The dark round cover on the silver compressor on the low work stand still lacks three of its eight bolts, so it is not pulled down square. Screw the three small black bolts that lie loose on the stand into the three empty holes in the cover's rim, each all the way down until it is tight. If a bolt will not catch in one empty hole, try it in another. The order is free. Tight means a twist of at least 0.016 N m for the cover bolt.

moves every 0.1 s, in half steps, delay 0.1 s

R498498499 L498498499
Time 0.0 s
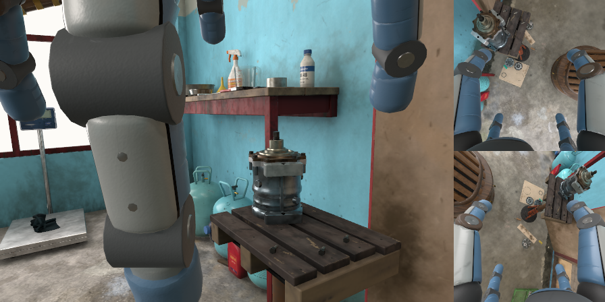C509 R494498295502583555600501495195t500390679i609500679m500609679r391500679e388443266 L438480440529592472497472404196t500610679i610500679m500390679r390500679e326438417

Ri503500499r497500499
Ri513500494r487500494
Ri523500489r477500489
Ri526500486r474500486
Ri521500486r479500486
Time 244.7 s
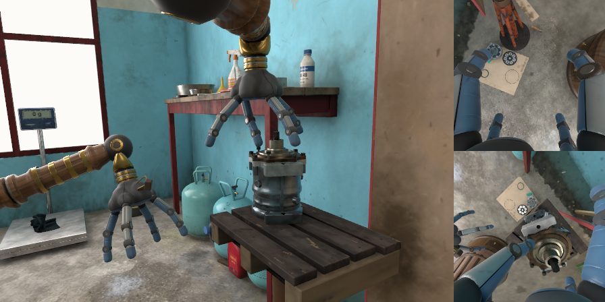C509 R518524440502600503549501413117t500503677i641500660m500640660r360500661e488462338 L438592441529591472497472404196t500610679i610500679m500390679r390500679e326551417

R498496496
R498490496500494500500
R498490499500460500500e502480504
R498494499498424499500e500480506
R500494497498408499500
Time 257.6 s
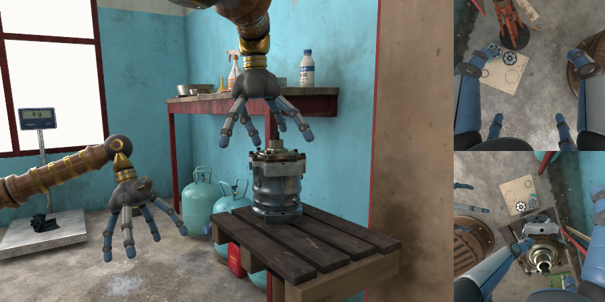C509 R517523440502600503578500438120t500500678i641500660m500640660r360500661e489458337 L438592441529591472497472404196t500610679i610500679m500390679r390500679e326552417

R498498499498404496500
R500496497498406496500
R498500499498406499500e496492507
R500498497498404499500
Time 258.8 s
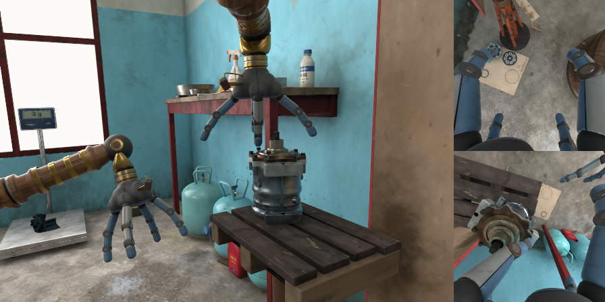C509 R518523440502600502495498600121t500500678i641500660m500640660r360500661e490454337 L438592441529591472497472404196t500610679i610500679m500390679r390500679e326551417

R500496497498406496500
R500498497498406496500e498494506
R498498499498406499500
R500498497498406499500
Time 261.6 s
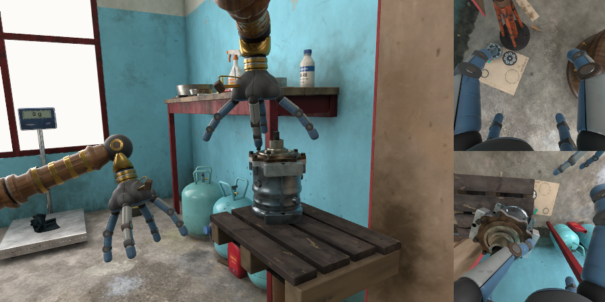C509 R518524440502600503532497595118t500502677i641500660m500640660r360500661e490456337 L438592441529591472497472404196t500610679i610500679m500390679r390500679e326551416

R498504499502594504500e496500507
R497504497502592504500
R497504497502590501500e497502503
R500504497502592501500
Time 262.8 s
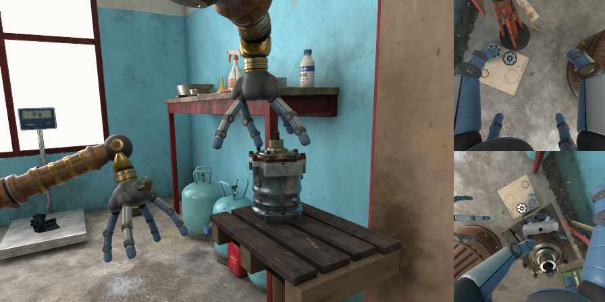C509 R518524440502600503560501420117t500504676i641500660m500640660r360500661e489458337 L438592440529591472497472404196t500610679i610500679m500390679r390500679e326552417

R498504496500508500500
Re499496502
hold
hold
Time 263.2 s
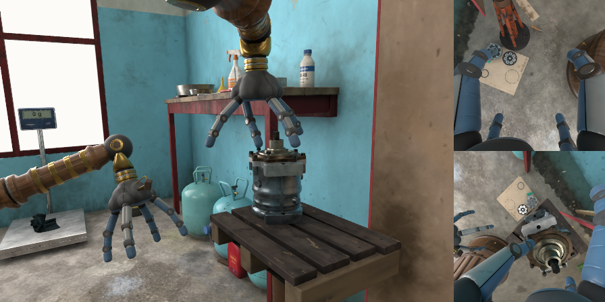C509 R518524440502600503548501412117t500504676i641500660m500640660r360500661e489458337 L438592441529591472497472404196t500610679i610500679m500390679r390500679e326552417

R497502497
R497496497
R498490499500494500500
R498490499501460498500
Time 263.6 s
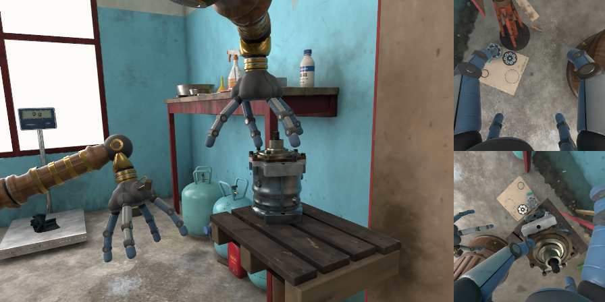C509 R517524440502600502548501413118t500502677i641500660m500640660r360500661e489458337 L438592441529591472497472404196t500610679i610500679m500390679r390500679e326552417

R497494497500424497500
R498498496497408497500e496490507
R500498497497404497500
R500498497500404497500
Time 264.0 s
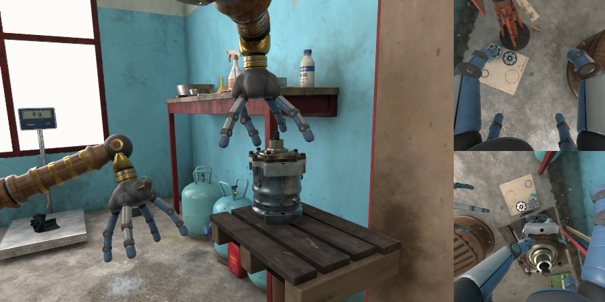C509 R517523440502600502584500445121t500500678i641500660m500640660r360500661e490456337 L438592441529591472497472404196t500610679i610500679m500390679r390500679e326552416

R500500497500404497500e499498504
R500498497498406499500
R498496499498406499500e496490507
R498498499500406497500
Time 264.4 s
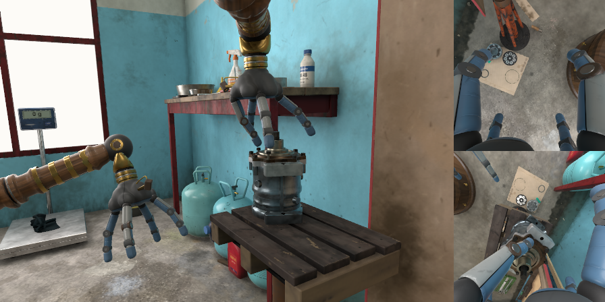C509 R518523440502600503599498516121t500500678i641500660m500640660r360500661e490455337 L438592441529591472497472404196t500610679i610500679m500390679r390500679e326551416

R500496497498404496500
R500498497497404497500e494496508
R500498497497406497500
R498498499500406497500
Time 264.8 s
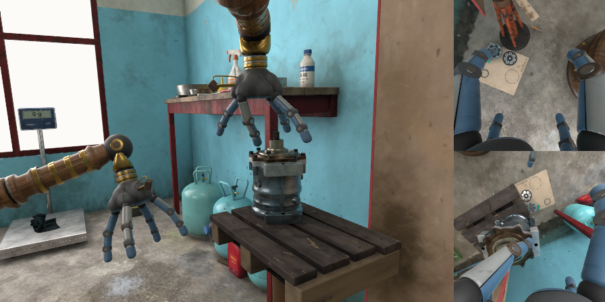C509 R517523440502600502563497578121t500500678i641500660m500640660r360500661e490454337 L438592441529591472497472404196t500610679i610500679m500390679r390500679e326551416

R497500497500406497500e500494503
R500500497498406496500
R500496497498406496500
R498496499498404499500
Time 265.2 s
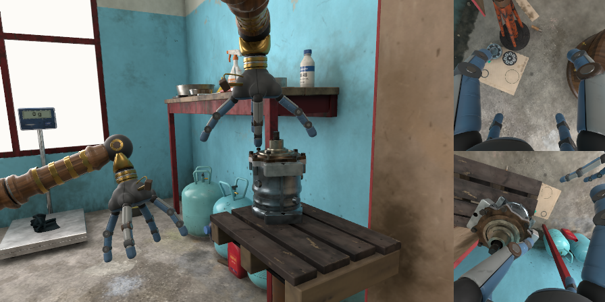C509 R517523440502600503495498600121t500500678i641500660m500640660r360500661e490453337 L438592441529591472497472404196t500610679i610500679m500390679r390500679e326552417

R500498497498404499500e496494507
R500500497498406496500
R500496497498406496500
R498498499500406497500e498498506
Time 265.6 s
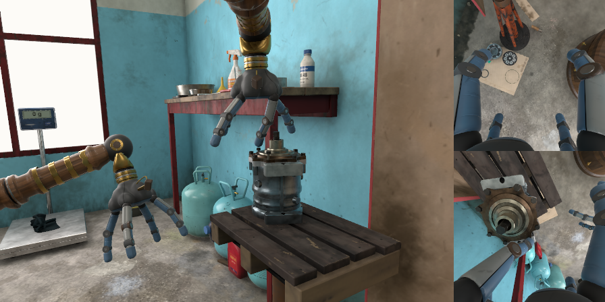C509 R518523440502600502429500571121t500500678i641500660m500640660r360500661e490452337 L438592441529591472497472404196t500610679i610500679m500390679r390500679e326552417

R498498499500406497500
R500498497498408496500
R500498497497408497500e495498506
R500498497498408499500 Le502500504
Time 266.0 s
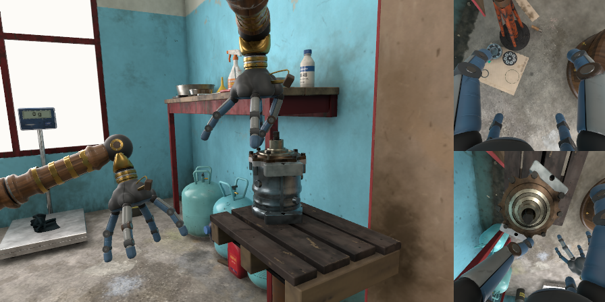C509 R517523440502600503401502515121t500500678i641500660m500640660r360500661e490452337 L438592441529591472497472404196t500610679i610500679m500390679r390500679e326551416

R498498499500410497500
R498500499500428497500
R498508496500464500500
R500508497500508500500
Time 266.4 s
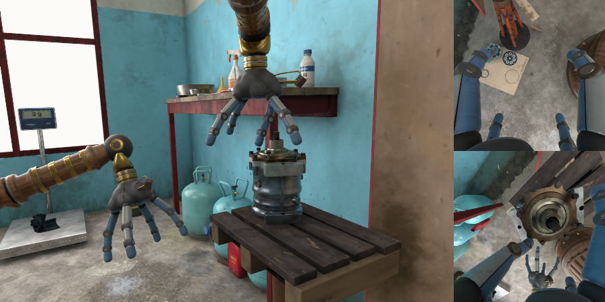C509 R517523440502600502417503444121t500500678i641500660m500640660r360500661e490451337 L438592441529591472497472404196t500610679i610500679m500390679r390500679e326551417

R500506497502554501500
R497506497502584501500e496508505
R497506497503594503500
R498504496502594504500e497504503
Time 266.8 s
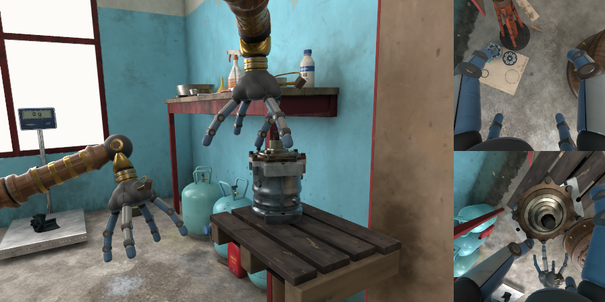C509 R518524440502600503404503472119t500502678i641500660m500640660r360500661e490452337 L438592441529591472497472404196t500610679i610500679m500390679r390500679e326551417

R498504496502594504500
R500504497500596503500
R498504496500598503500e494508510
R497504497502598504500
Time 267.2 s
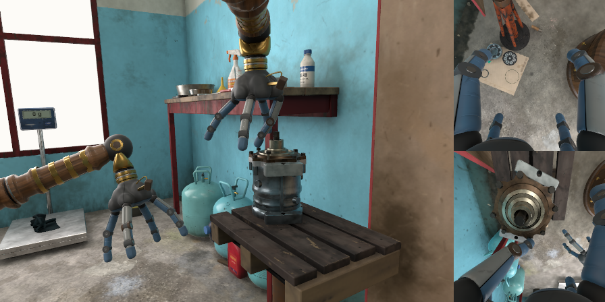C509 R518524440502600503409501542118t500502677i641500660m500640660r360500661e490453337 L438592441529591472497472404196t500610679i610500679m500390679r390500679e326552417

R497504497503598503500e498508506
R497504497503596503500
R497504497502596504500e496508507
R500504497502598504500
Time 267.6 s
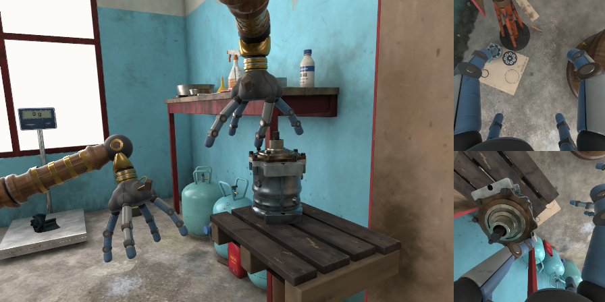C509 R518524440502600503461498592118t500502677i641500660m500640660r360500661e490453337 L438592441529591472497472404196t500610679i610500679m500390679r390500679e326551417

R500504497500598503500
R498504496500596503500e495506506
R497504497503596503500
R498504499503598503500
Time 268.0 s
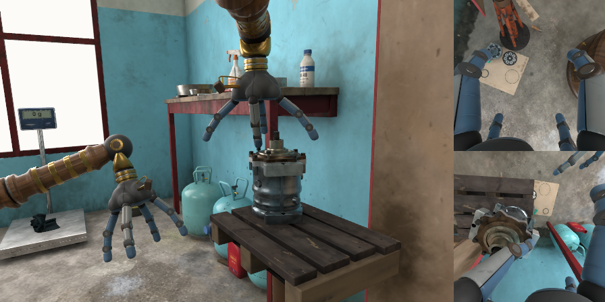C509 R518524440502600502532497595118t500503677i641500660m500640660r360500661e490454337 L438592441529591472497472404196t500610679i610500679m500390679r390500679e326552417

R498504499502598504500e495506506
R498502499502596504500
R500502497502596501500
R498502496502598501500e497506503
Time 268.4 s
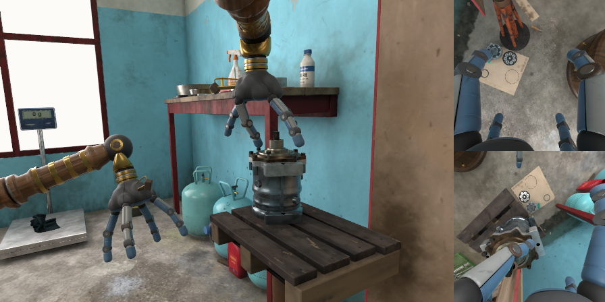C509 R518524440502600503583497556117t500503677i641500660m500640660r360500661e490455337 L438592441529591472497472404196t500610679i610500679m500390679r390500679e326552417

R497502497502598504500
R498502496502596504500
R498502496503596503500
R497504497503598503500
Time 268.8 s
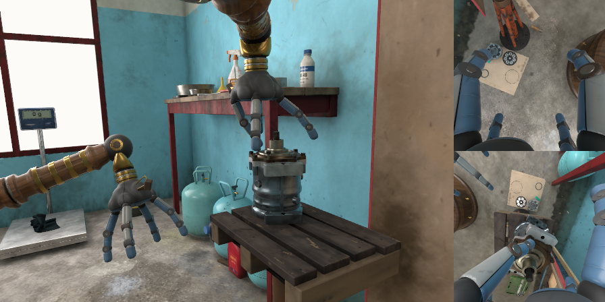C509 R518524440501600502597499477117t500503677i641500660m500640660r360500661e489457337 L438592441529591472497472404196t500610679i610500679m500390679r390500679e326552417

R497502497503598503500
R498502499500594503500
R500504497500564503500
hold
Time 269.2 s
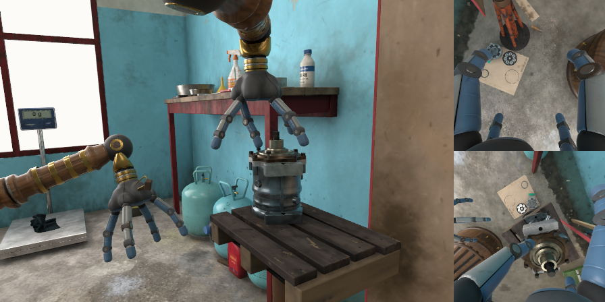C509 R518524440502600503558501418117t500503677i641500660m500640660r360500661e489460337 L438592441529591472497472404196t500610679i610500679m500390679r390500679e326552417

hold
hold
R497496497500502500500
R497490497500496500500e500486503
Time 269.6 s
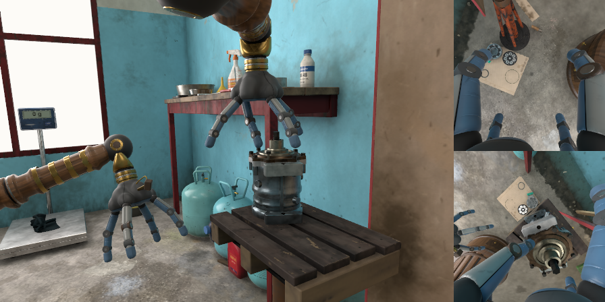C509 R518524440501600503549502413117t500503677i641500660m500640660r360500661e489461337 L438592441529591472497472404196t500610679i610500679m500390679r390500679e326552417

R500490497500460497500e503476503
R500492497500424497500e502480501
R497496497498408499500e498490506
R500498497500404497500
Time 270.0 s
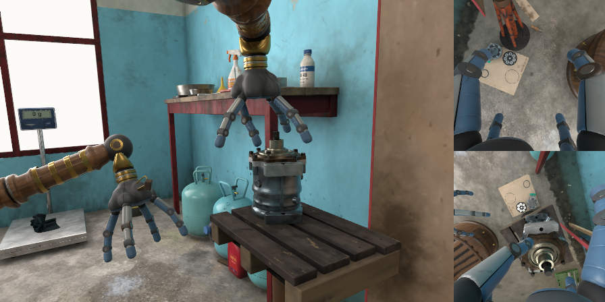C509 R517523440502600503578500438120t500500678i641500660m500640660r360500661e490457337 L438592441529591472497472404196t500610679i610500679m500390679r390500679e326551417

R500498497500404497500
R500498497497404497500e495492509
R498498499497406497500
R498498499500406497500
